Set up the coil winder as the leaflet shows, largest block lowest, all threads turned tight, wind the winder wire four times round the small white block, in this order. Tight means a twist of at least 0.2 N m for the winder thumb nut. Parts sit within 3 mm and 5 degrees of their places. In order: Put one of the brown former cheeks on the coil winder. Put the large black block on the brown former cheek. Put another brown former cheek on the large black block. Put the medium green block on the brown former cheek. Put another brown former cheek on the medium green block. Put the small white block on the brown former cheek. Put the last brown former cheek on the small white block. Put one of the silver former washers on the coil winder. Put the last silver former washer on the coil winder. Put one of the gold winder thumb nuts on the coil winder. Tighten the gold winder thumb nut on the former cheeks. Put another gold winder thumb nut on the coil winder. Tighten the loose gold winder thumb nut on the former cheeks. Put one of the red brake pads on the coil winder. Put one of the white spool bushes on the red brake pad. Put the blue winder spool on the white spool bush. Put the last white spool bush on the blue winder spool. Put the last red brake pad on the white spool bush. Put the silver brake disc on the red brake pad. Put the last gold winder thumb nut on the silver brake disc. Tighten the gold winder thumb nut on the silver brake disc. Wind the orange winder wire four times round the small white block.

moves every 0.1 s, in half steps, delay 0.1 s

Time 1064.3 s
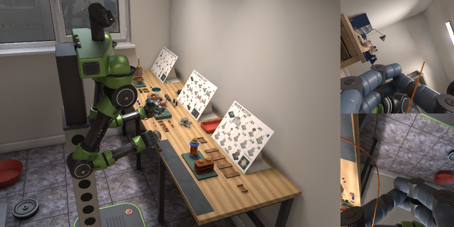C528 R473733595469574559428522435000t500502642i512504645m488504645e404704507 L491688619551477418450414493000t500504642i512496646m488496646e394718629

L485522492511498492500
L491514496508498494500
hold
hold
hold
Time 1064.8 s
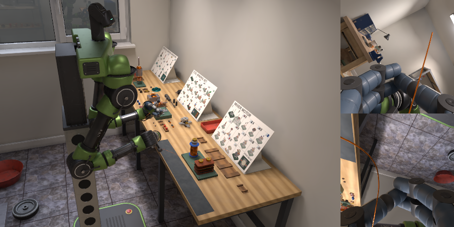C528 R473733595469574559428522435000t500502642i512504645m488504645e404704507 L488692618552479417446417487000t500505643i512496646m488496646e392717628

hold
Lt500500501
Li500501500m500501500
L500500500
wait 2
L496506500502498499500
L492514502504496500500
L485522501506494499500
L480528501506492499500
L477532499504492500500t500499500i500502499m500502499
